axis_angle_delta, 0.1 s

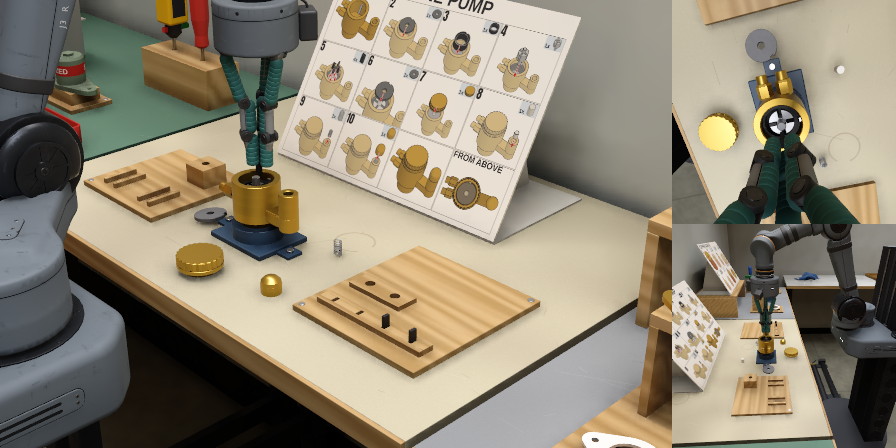R 471 111 122, 0 0 -100, 88 48 0, 5. Camera -300 -847 633, 61 65 -44, 73 -69 -1

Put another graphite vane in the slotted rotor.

position: 0.0 -0.2 -0.6; rotation: 0.00 0.03 -1.00 0.1; gripper: 0.0
